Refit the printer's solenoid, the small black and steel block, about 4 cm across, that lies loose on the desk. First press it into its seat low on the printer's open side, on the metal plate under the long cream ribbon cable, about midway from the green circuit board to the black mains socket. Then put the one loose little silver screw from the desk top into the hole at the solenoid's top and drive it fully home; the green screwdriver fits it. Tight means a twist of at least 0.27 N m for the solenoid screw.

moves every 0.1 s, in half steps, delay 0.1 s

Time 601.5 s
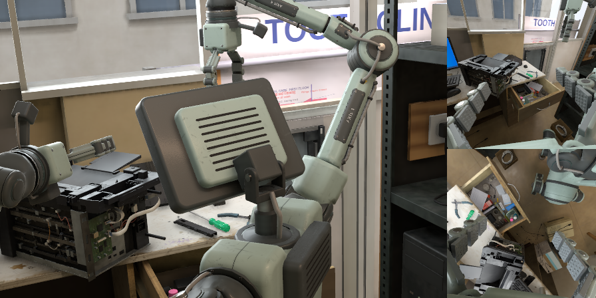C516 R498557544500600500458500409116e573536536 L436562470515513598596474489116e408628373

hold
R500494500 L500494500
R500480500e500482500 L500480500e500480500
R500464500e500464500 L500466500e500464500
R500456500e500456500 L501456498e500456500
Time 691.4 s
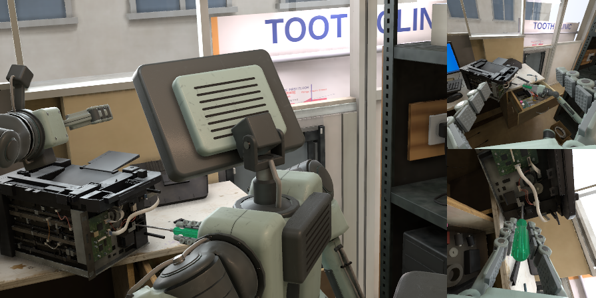C516 R466646581416506554522413544021e562674483 L436549470515513598596474489116e408615372

hold
R493500503
R492500504498500503500
R489500505478500514500e487508511
R488498506452500525500e479512515
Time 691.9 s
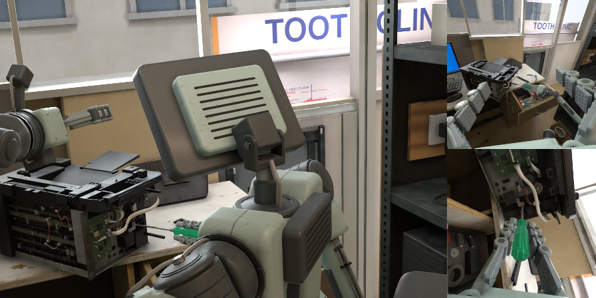C516 R466646581416506553523414545021e561674483 L436549470515513598596474489116e408615372

R489498509429500537500e476512520
R489500509412500547500e478512524
R489500509404502551500e469514519
R489500509403502553500e468514517
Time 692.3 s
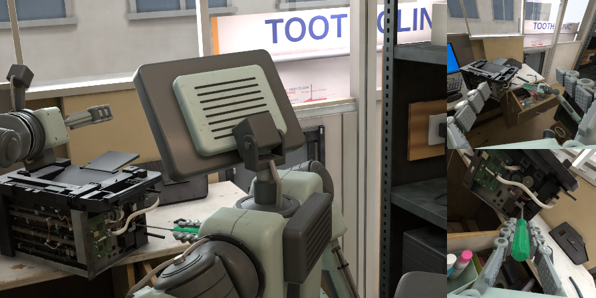C516 R466646582413510548542464583021e559675486 L437549470515513598596474489116e408616372

R489502509401502552500e469512515
R489502509404502551500e465512511
R489502509413502546500e482508512
R487502508426502538500e484506508
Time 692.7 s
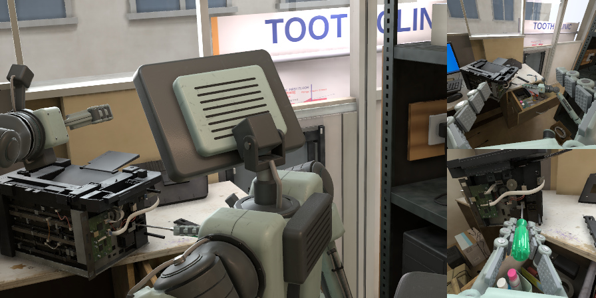C516 R466646582409509541541543581021e555677489 L436549470515513598596474489116e408615372

R487502508445502529500
R487502508463502520500
R487502508480502510500
hold
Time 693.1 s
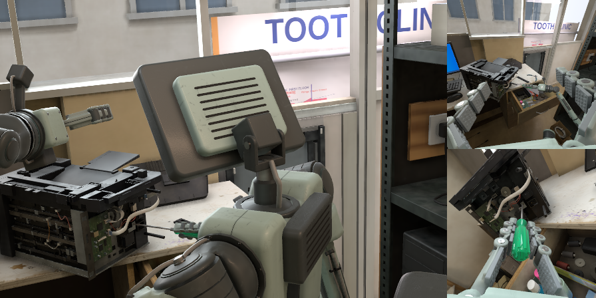C516 R467646583408507538530575559021e553678489 L436549470515513598596474489116e408616372

hold
hold
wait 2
R485502507
R484502508495502504500
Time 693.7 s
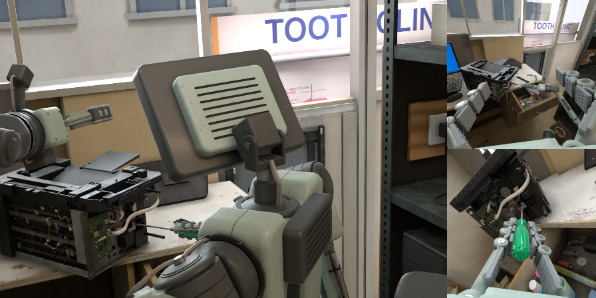C516 R467646583408507538530576558021e553678489 L436549470515513598596474489116e408615372

R483502510480502510500e489504509
R480502510463502520500e502502514
R480504510445502529500e490504507
R481504509432500537500e474506501
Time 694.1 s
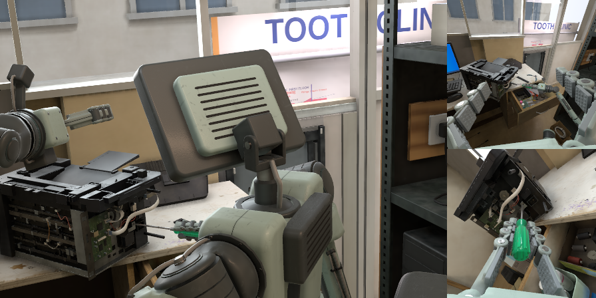C516 R466646583407505537522588543021e554678489 L437549470515513598596474489116e408616372

R481504509425500539500e490504503
R480504508425500539500e494502501
R480502508431500534500e505500506
R481502506442500530500e502500504
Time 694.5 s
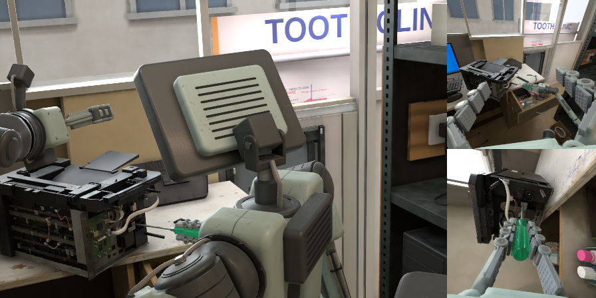C516 R466646583407498536495599491021e554678488 L437549470515513598596474489116e408615372

R481504506456500523500e487504501
R481502506471500516500
R483502507483500510500
R481500509492500504500
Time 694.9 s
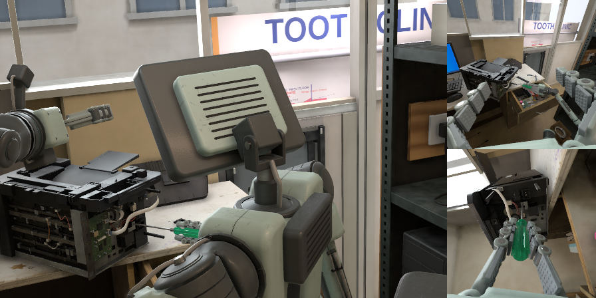C516 R466647583407495537481592465021e554677487 L437549470515513598596474489116e408616372

hold
hold
R490502503e504500505
R497502500e518496503
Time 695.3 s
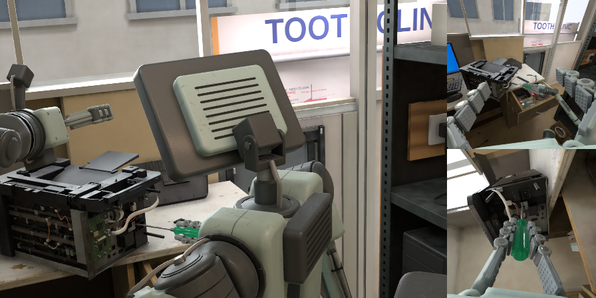C516 R466647583407495537481591464021e554677487 L437549470515513598596474489116e408615372

R505500496e526494501
R514500495501500498500e532490503
R529500504523494489500e542488518
R544500514542488479500e545488537
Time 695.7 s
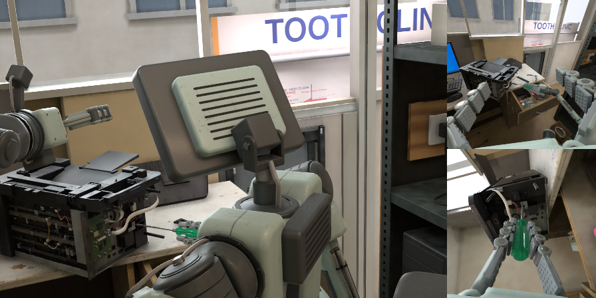C516 R468647582407495536482592465021e560676487 L436549470515513598596474489116e408616372

R552502527552486476500
R553502536554486477500
R555504547554486480500
R556504560553488481500
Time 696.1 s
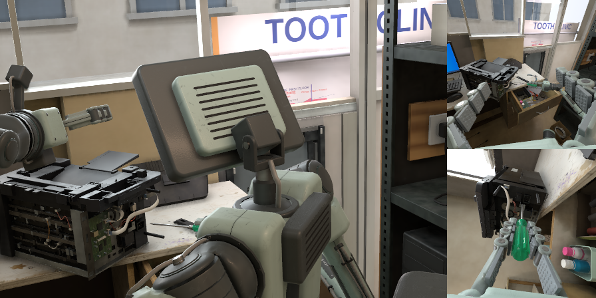C516 R480647589403500525501600503021e569673497 L436550470515513598596474489116e408616372

R554504566554490483500
R548504567554496483500
R530504568553512481500e488504533
R513506571554528480500e474512509
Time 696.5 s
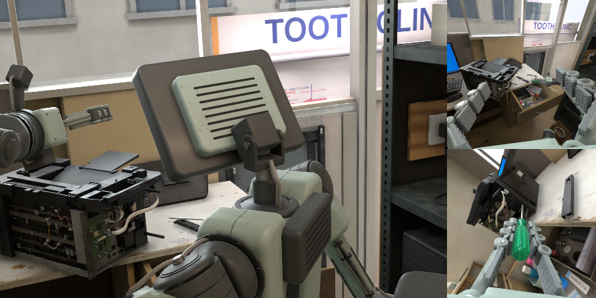C516 R491648604402504521513589544021e572671512 L436549470515513598596474489116e408616372

R502504566554536477500e471514492
R497504559551538473500e473514486
R493502557548540471500e472514487
R494504557548540468500e468514489
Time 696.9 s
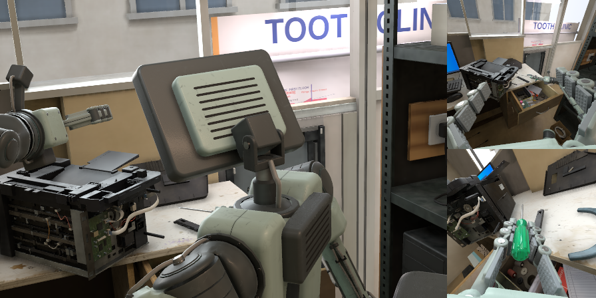C516 R492649618412508547542560568021e567674513 L436550470515513598596474489116e408615372

R494502557546538464500e462514495
R493504554542538462500e454516499
R487518552541530460500e450518501
R481532548537520462500e446516503
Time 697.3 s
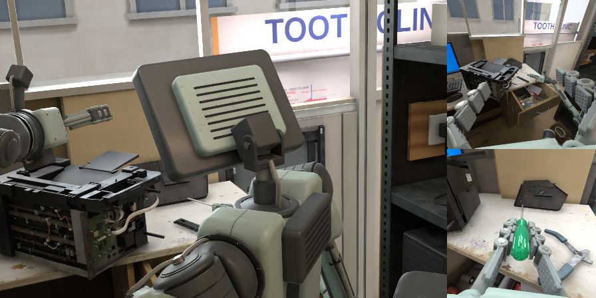C516 R490651631432510573573520566021e559677512 L436550470515513598596474489116e408615372

R478544538522512476500e461508506
R477548528e483502510
R485538514
R495526504
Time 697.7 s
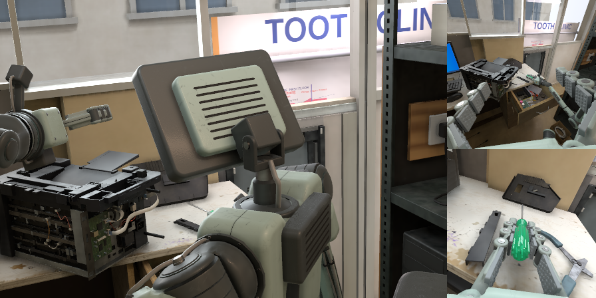C516 R486660639439509579579500562021e551679514 L436550470515513598596474489116e408615372

R498520499
R498518499
R500510500
hold
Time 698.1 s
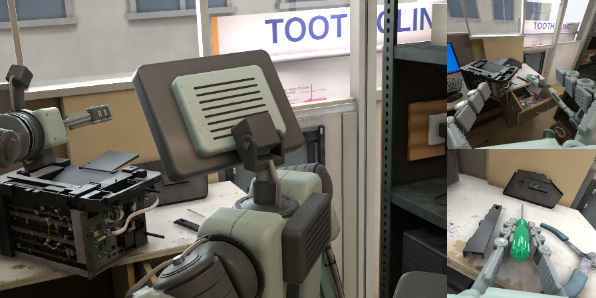C516 R485665639439509579579501561021e552679514 L436550470515513598596474489116e408615372

R501500498500500497500
hold
hold
R500500500502500501512
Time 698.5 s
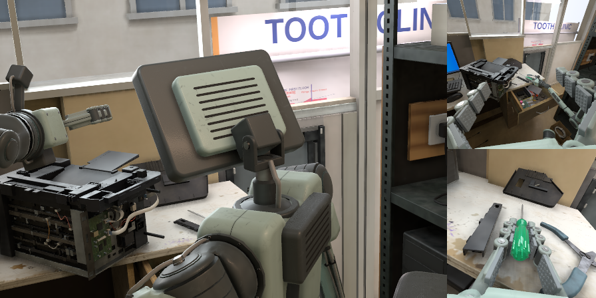C516 R485665639439510579579500561021e552679514 L436550470515513598596474489116e408615372

hold
hold
hold
hold
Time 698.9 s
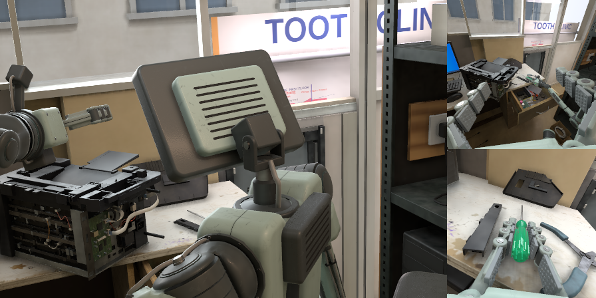C516 R485665639439509579579500561027e553679514 L436549470515513598596474489116e408615372

hold
R500496500
R501476498
R504456495500500500507
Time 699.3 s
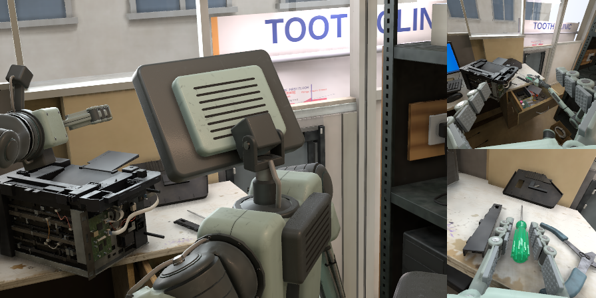C516 R485664639439509579579500561033e553679514 L436550470515513598596474489116e408615372

R507444490
R513440482499500502522
R521438471
R527436463500500500535
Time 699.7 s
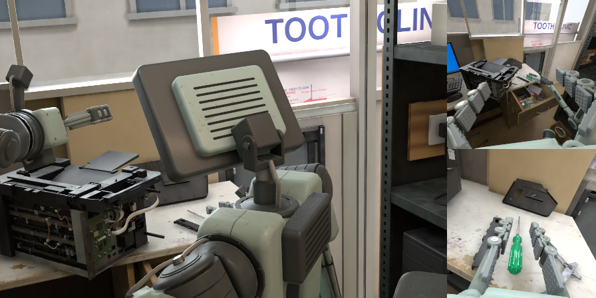C516 R488651636439509579579500561039e550679514 L436550470515513598596474489116e408615372

R531434461
R530438462
R518464476
R505490494
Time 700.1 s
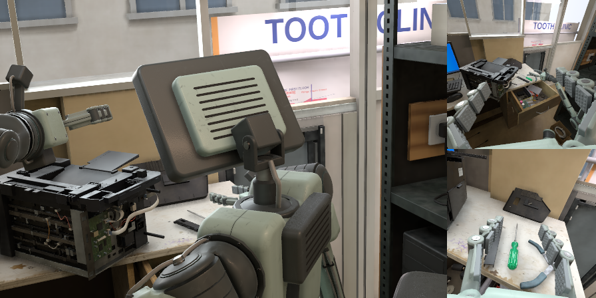C516 R494638627439509579579500561070e552679512 L436549470515513598596474489116e408615372

hold
hold
R500498500
hold
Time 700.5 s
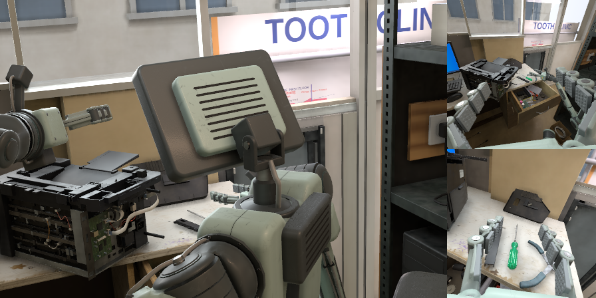C516 R494637627439509579579500561070e553679511 L436550470515513598596474489116e408616372

hold
hold
hold
hold
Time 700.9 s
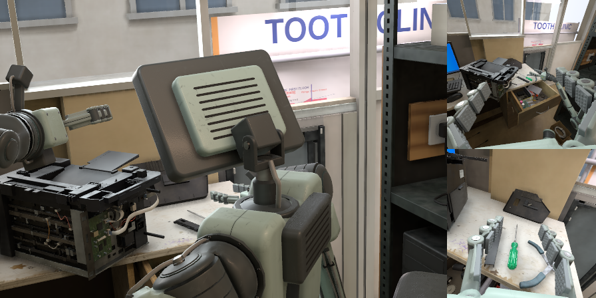C516 R494637627439509579579500561070e553679512 L436550470515513598596474489116e408615372

hold
hold
hold
hold
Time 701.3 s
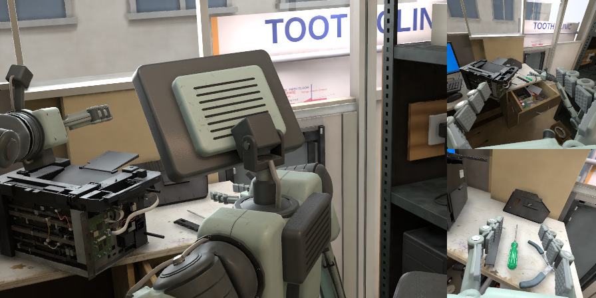C516 R494637627439509579579500561070e553679511 L436549470515513598596474489116e408615372

done
